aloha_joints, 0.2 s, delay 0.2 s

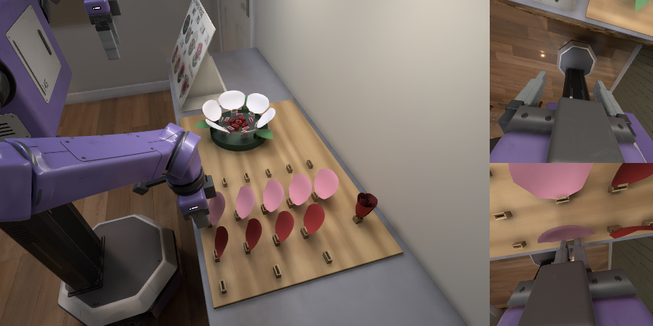R joints 157 69 -1 126 -75 -65 62, 393 -357 39, 9 -1 -100, -3 -100 0, 13. L joints 160 40 58 139 -16 -84 99, 270 107 257, 0 0 -100, 0 -100 0, 94. Torso joints 761. Base. Camera 387 -716 557, 21 68 -71, 95 -30 -1
[2.791, 0.702, 1.010, 2.432, -0.284, -1.466, 1.728, 1.00, 2.742, 1.210, -0.015, 2.206, -1.309, -1.134, 1.080, 0.14, 0.761, 0.000, 0.000, 0.000]

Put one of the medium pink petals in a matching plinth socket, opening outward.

[2.789, 0.703, 1.008, 2.431, -0.286, -1.467, 1.726, 1.00, 2.830, 1.162, 0.049, 2.240, -1.165, -1.197, 0.924, 0.10, 0.762, 0.000, 0.000, 0.000]
